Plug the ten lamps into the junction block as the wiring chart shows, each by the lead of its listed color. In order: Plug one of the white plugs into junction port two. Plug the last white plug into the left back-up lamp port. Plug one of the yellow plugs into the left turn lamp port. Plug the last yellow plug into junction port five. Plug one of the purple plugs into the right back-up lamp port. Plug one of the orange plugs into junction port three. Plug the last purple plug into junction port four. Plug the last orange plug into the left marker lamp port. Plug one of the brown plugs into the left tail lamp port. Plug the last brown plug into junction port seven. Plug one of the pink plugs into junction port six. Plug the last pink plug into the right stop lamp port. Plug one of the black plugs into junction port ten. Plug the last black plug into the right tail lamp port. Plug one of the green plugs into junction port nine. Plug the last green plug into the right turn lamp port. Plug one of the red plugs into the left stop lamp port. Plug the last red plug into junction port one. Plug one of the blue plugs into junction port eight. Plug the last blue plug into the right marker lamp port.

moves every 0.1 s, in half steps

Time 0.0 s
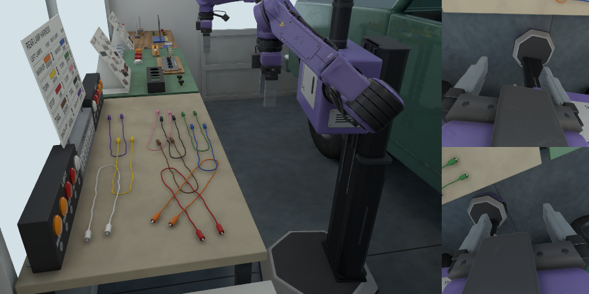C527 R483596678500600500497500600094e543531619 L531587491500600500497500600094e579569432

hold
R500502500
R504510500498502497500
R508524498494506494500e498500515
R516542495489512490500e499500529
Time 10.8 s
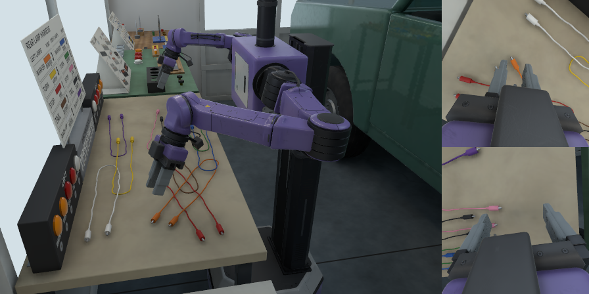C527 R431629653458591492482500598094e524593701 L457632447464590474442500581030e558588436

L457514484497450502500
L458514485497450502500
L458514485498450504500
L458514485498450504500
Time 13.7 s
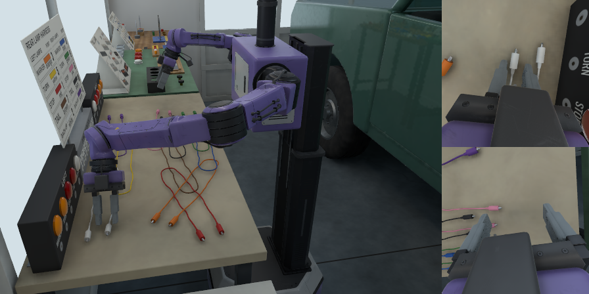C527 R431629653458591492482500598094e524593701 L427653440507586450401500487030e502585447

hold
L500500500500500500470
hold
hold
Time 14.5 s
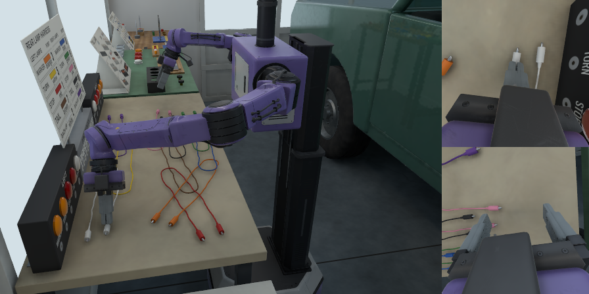C527 R431629653458591492482500598094e524593701 L427652440507586450401500487002e502585447

L499488503
L498476508500502500500e503498498
L495462519500510500500
L494456532500522500500
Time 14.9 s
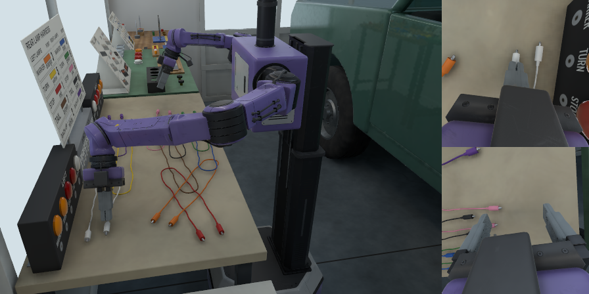C527 R431629653458591492482500598094e524593701 L427649441506586450401500488001e503584447

L489452548500534500500
L488456561500542500500
L484458570500546500500
L483464576500546500500e500494500
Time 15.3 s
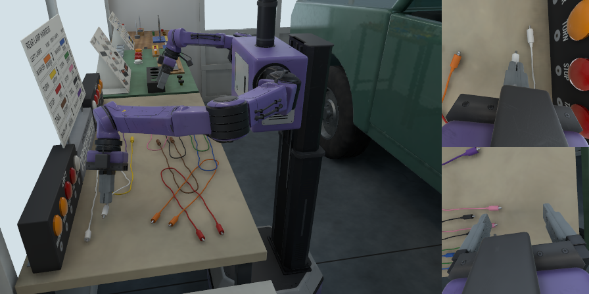C527 R431629653458591492482500598094e524593701 L425642451495586450401500510001e504581446

L482468579500546500500
L483474580500546500500
L481476581500546500500
L482478583500546500500
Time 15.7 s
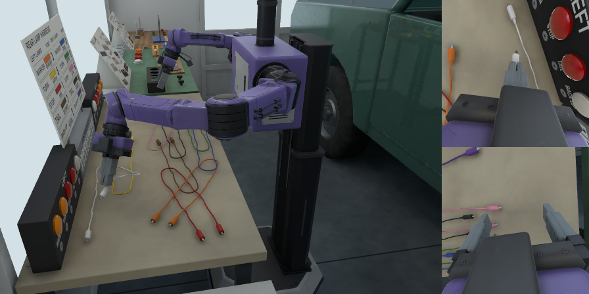C527 R431629653458591492482500598094e524592701 L422637464482586453407500536001e503580447

L481482584500546500500e486498511
L482486586502546499500e484502512
L480490587502546499500e480506514
L479490585500546500500e479504515
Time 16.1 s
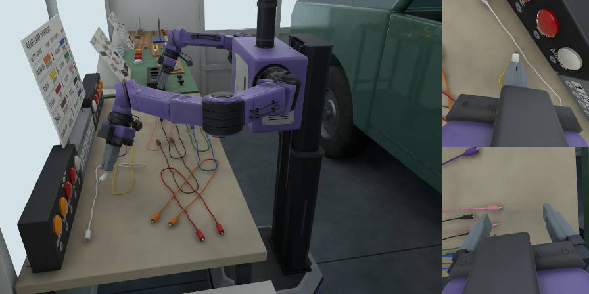C527 R431629653458591492482500598094e524593701 L419634478470587460420500560001e501580449

L479496585500548500500e477510516
L477498586500548500500
L476504587500548500500
L474508585501546502500
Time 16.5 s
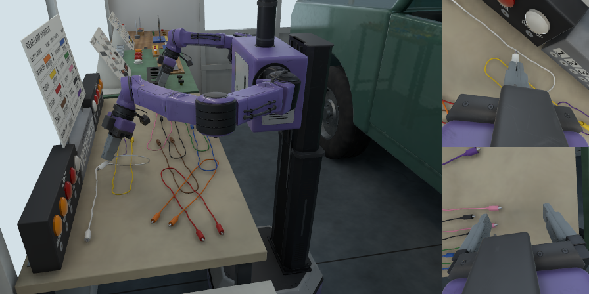C527 R431629653458591492482500598094e524593701 L415634493460586469439501580001e497581452

L472512585501546502500e472514524
L470518581501546502500e474520523
L466526579502546499500e474528523
L461532570502546499500e473530525
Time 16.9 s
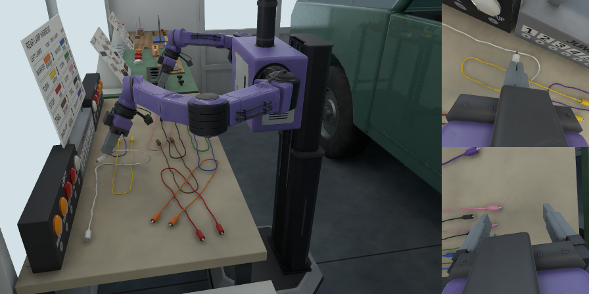C527 R431629653458591492482500598094e524593701 L410636507453586481463500593001e492584456

L455540553500538500500e476532526
L452544536501528502500
L456540517
L463532504
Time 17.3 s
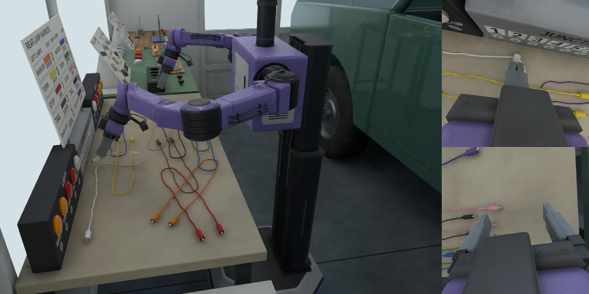C527 R431629653458591492482500598094e524592701 L402643514451587490480500598001e488589460

L477520497500502500500
L489508497
hold
hold
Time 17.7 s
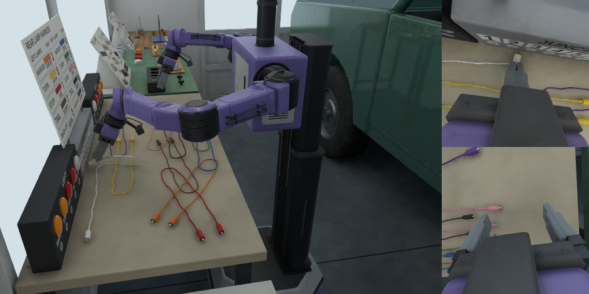C527 R431629653458591492482500598094e524592701 L399646514451587490481500598001e486590462

L510484501500500500522
L523468503500502500500
L535458504500510500500
L542460503500520500500e530488465
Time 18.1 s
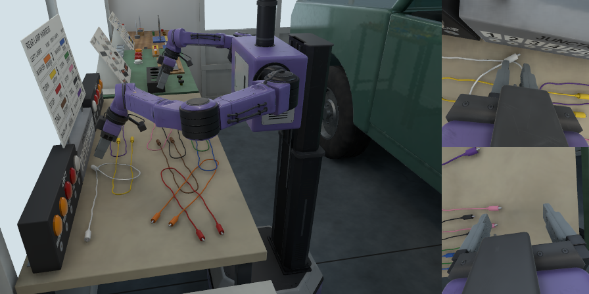C527 R431629653458591492482500598094e524592701 L402642515451587491483500599023e488588460

L543470497500530500500e540498457
L540482492500538500507e547508453
L531494481500544500500
L521504473500546500500
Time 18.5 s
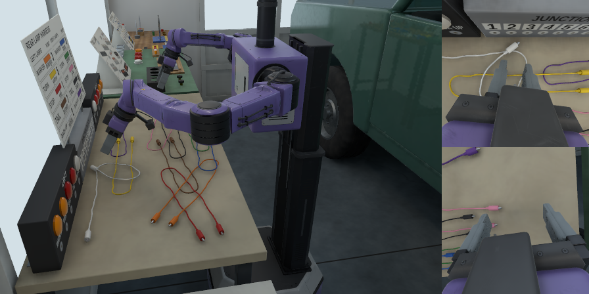C527 R431629653458591492482500598094e524593701 L409638514450586501503500600030e495588453

L506510468500546500500
L495514465500546500500
L485516467500548500500
L478514467500546500500
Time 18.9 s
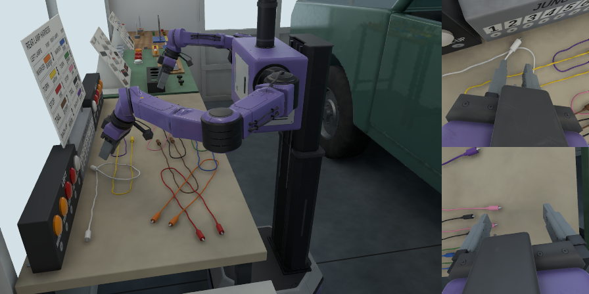C527 R431629653458591492482500598094e524593701 L409640508452586515530500595030e501590448

L477512470500544500500
L479510473500540500500e503520501
L483508480500532500500e499518503
L487506487500524500500
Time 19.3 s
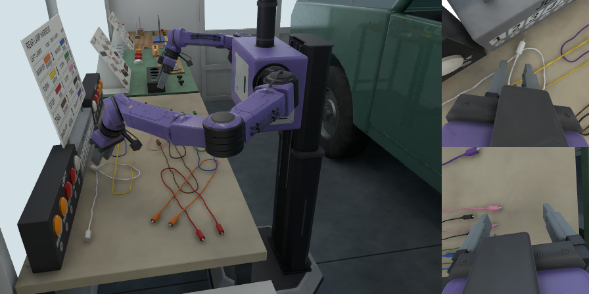C527 R431628653458591492482500598094e524593701 L405642504457587526551500586030e502593448

L493504492
hold
hold
L500500500
hold
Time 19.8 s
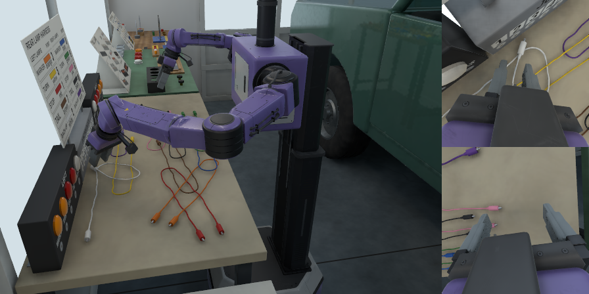C527 R431629653458591492482500598094e524592701 L404642503459587528556500583030e501594448

hold
L494504506500496504494
L489506513500492512500
L483510522500488519500
L479512527498484524500
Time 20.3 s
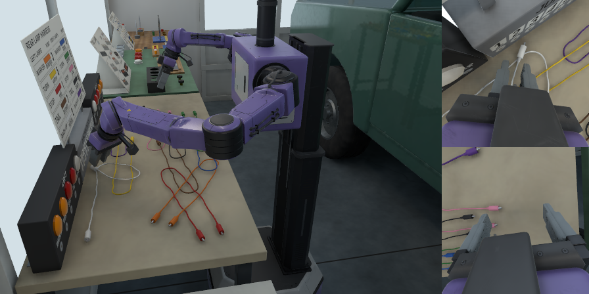C527 R431629653458591492482500598094e524592701 L403643504453584526553503585024e501594448

L476514531498480527500
L476514533496480528500
L480510529498484524500
L485510521497490518500
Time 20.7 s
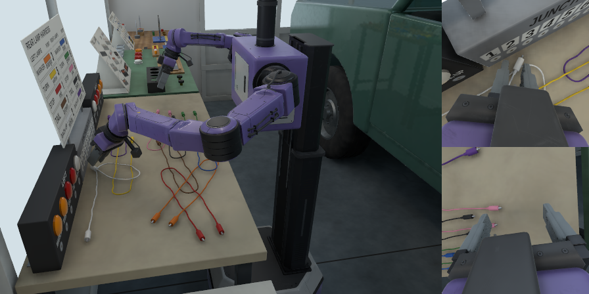C527 R431629653458591492482500598094e524592701 L399646510438577519542512590024e500596449

L490514511500494512500
L494522506
L497528502
L497528499
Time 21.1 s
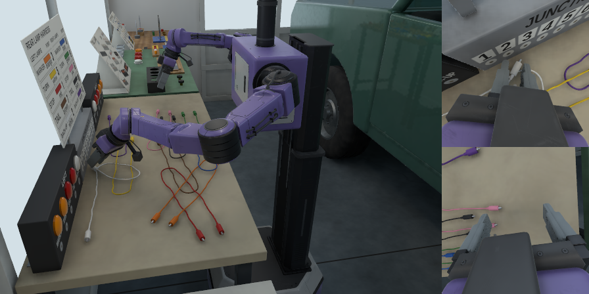C527 R431629653458591492482500598094e524592701 L398649511434573517539514591024e499598450

L497524499
L497516499
hold
hold
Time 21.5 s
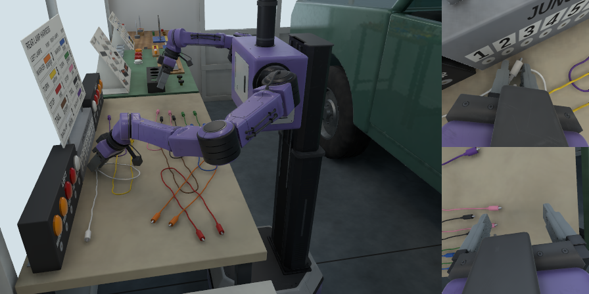C527 R431629653458591492482500598094e524592701 L397652511434573517539514591024e499599451

hold
L502500499500500500476
hold
hold
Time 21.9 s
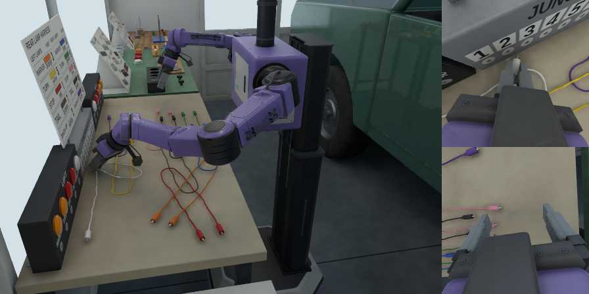C527 R431629653458591492482500598094e524592701 L397652511434573517539514591012e499599451

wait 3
L500498500
L501488502e500502500
L501476502500498500500e500500500
L504474502502490499500
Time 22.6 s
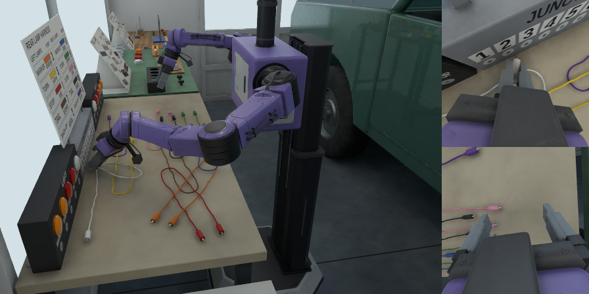C527 R431629653458591492482500598094e524593701 L397650511434573517539514591012e499599451

L504480500503478498500
L503484498508466498500
L503486498508460498500
L503486498511456498500
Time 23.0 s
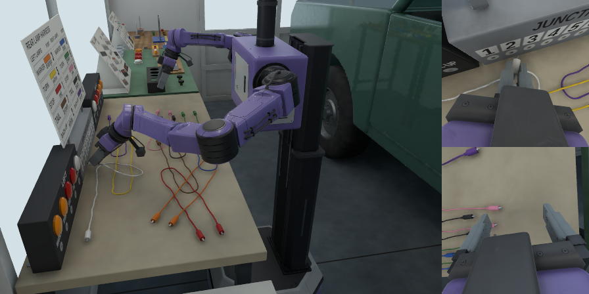C527 R431629653458591492482500598094e524592701 L398647511433574508521509597012e498599451

L506488499509456499500
L507488500511454498500
L509490499509456499500e481506519
L507492500510458501500
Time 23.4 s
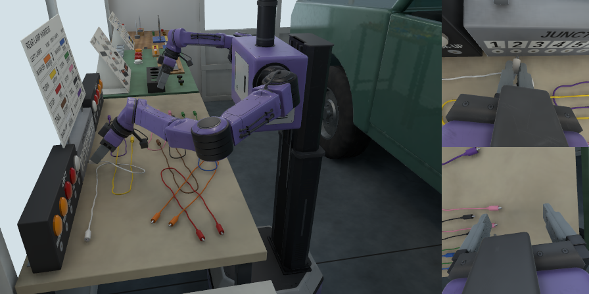C527 R431629653458591492482500598094e524592701 L399645511433574494496504600012e495598454

L507494500508464502500
L505498504505476501500
L502502508503486501500
hold
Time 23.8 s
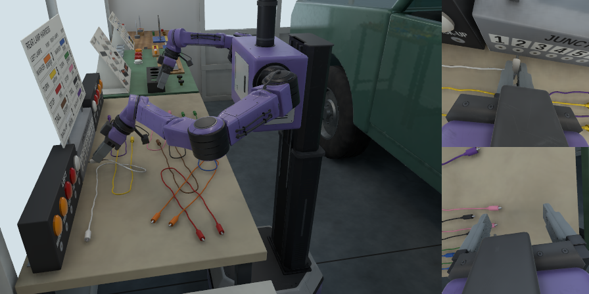C527 R431629653458591492482500598094e524592701 L400645512434574487482500598012e493599456

hold
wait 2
L498502501
L497504502
L491504501
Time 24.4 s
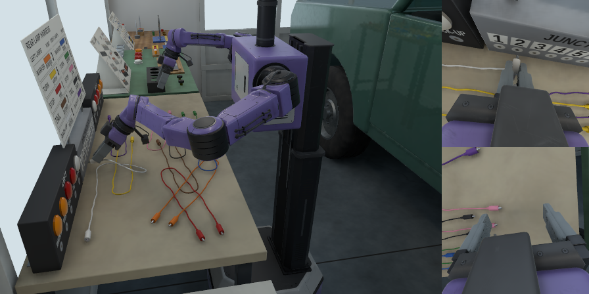C527 R431629653458591492482500598094e524592701 L400645512434574487481500598012e492600457

L486502499
L484500496
L484500496
L489500497
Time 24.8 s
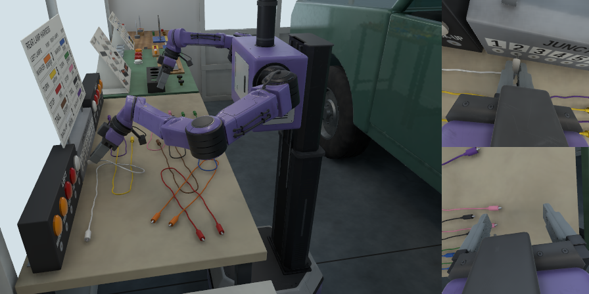C527 R431629653458591492482500598094e524592701 L397646512434574487481500598012e491599458

hold
hold
hold
L489500497
L482500497
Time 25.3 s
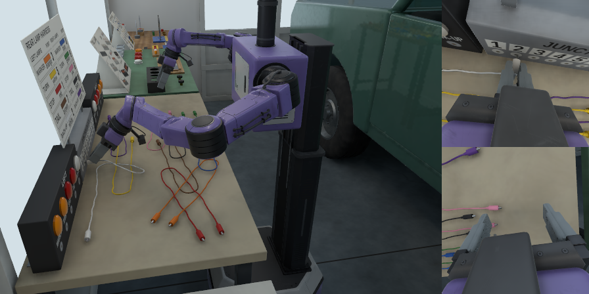C527 R431628653458591492482500598094e524592701 L397646512435575487481500598012e491599458

hold
hold
L482502494
hold
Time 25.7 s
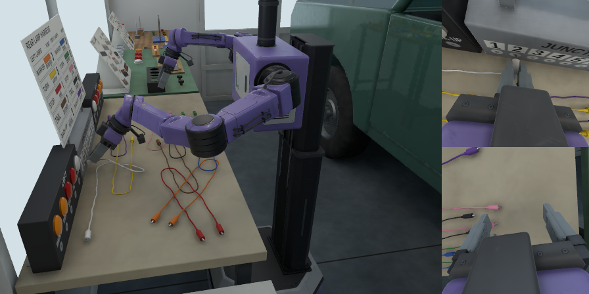C527 R431628653458590492482500598094e524592701 L397645512435575488482500598012e490599459

hold
L491502494
L500502496
hold
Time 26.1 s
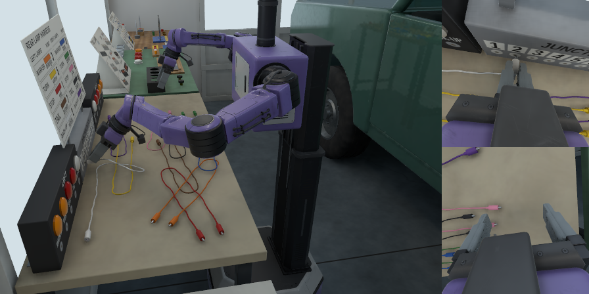C527 R431629653458591492482500598094e524592701 L397645512434574488482500598012e491599458

L501502497501500502511
L501502497500500500500
hold
hold
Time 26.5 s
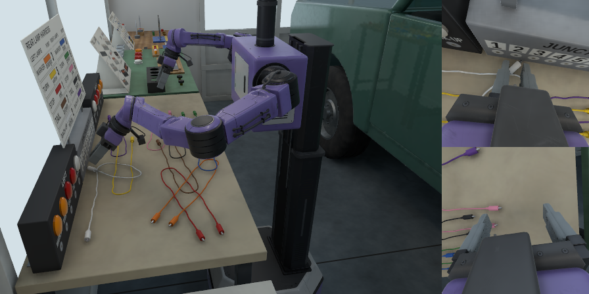C527 R431629653458591492482500598094e524592701 L397646511434574488481500598023e491599458

hold
hold
hold
hold
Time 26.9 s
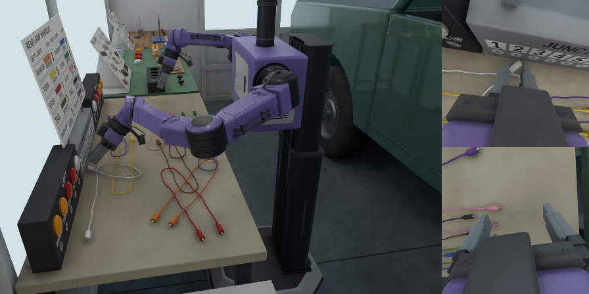C527 R431629653458591492482500598094e524592701 L397646511434574487481500598023e491599458

hold
hold
hold
hold
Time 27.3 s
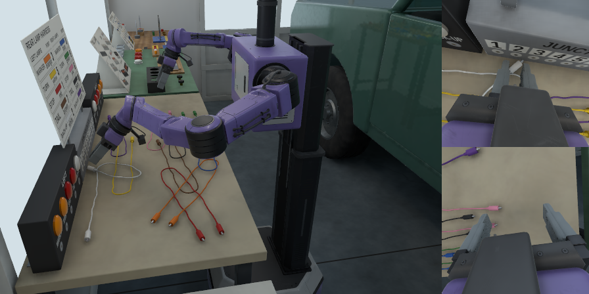C527 R431629653458591492482500598094e524592701 L397646512434574487481500598023e491599458

hold
hold
hold
hold
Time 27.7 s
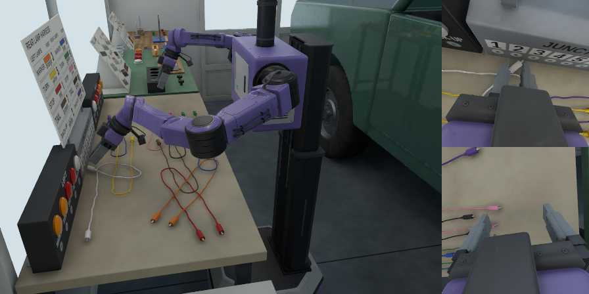C527 R431629653458591492482500598094e524592701 L397646512434574487481500598023e491599458

hold
hold
L514486503e506502494
L526474505
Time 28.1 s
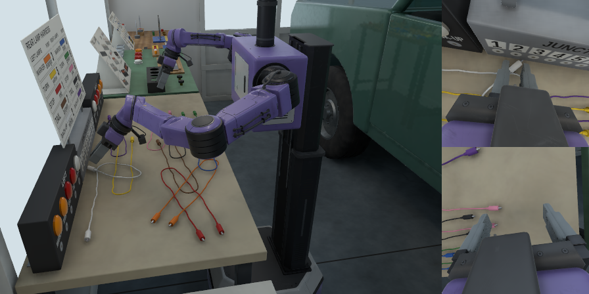C527 R431629653458591492482500598094e524592701 L398645512434574488482500598023e491599458

L539468507500508496500
L545470508501516490500
L544478506502526485500
L540484504502532480503
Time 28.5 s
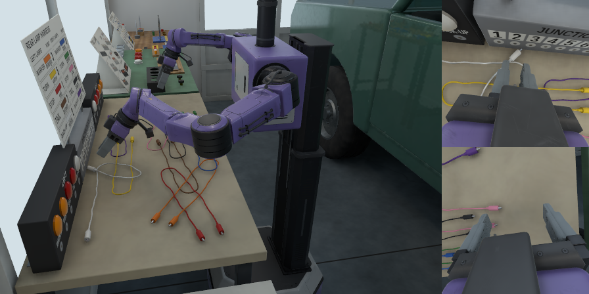C527 R431629653458591492482500598094e524593701 L405640513438578494491500600024e494597454

L533494496501538478500
L525500487500540477500e526494477
L513508478498540478500e518498484
L502514476498538478500e505504497
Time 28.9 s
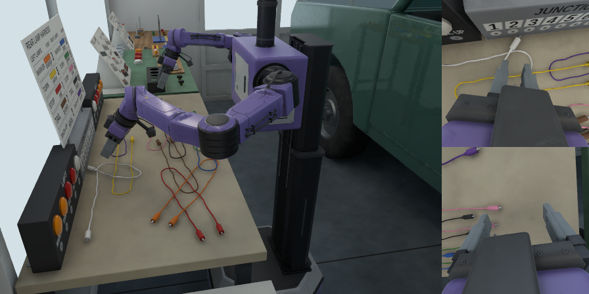C527 R431629653458591492482500598094e524593701 L409640511448585507514501599026e499595450

L491514477497538479500
L487514478495538477500
L485514479494536478500
L486512480493534481500
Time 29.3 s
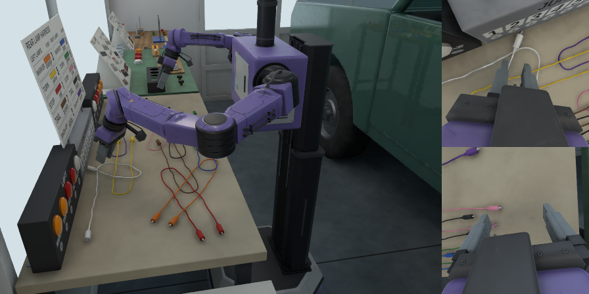C527 R431629653458591492482500598094e524592701 L407643507462592514535500594026e497595451

L488510484494528487500
L491506489495520491500
L496502493497510495500
hold
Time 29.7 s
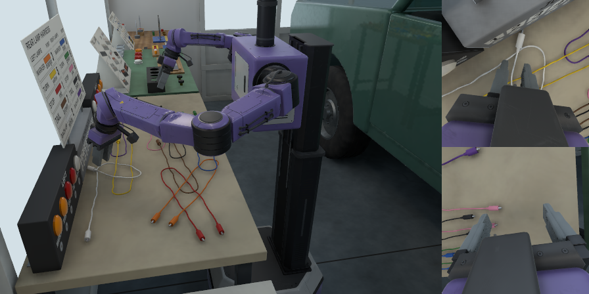C527 R431629653458591492482500598094e524592701 L405644505469594516545500589026e495594454

hold
hold
L503518498
L505536497e505516497
L507550496e508526498
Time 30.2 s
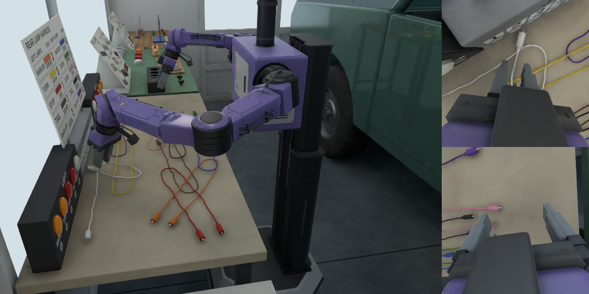C527 R431629653458591492482500598094e524592701 L406646505469594515545500589026e495595453

L505550497
L503540498
L502530499
L502516499
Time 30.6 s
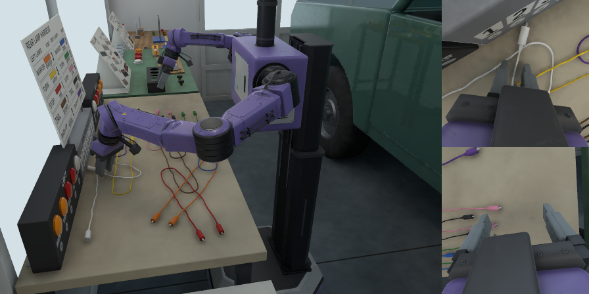C527 R431629653458591492482500598094e524592701 L406653505469594516545500589026e496599453

L500508500
hold
hold
hold
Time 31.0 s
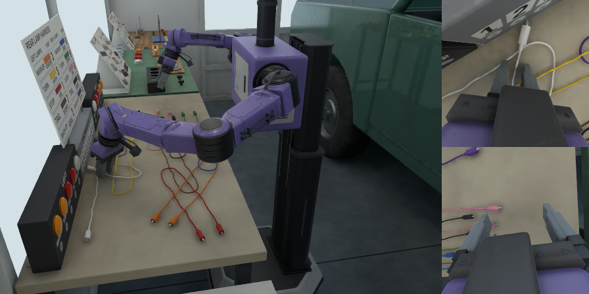C527 R431629653458591492482500598094e524592701 L406654505469594515545500589026e496599453

L500500500500498500474
hold
hold
hold
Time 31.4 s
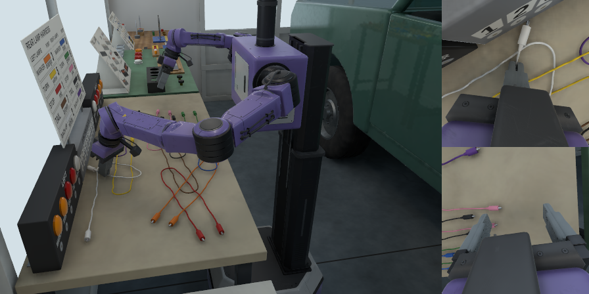C527 R431629653458591492482500598094e524592701 L406654505469594515544500590002e496599453

hold
hold
L502494499
L503484498
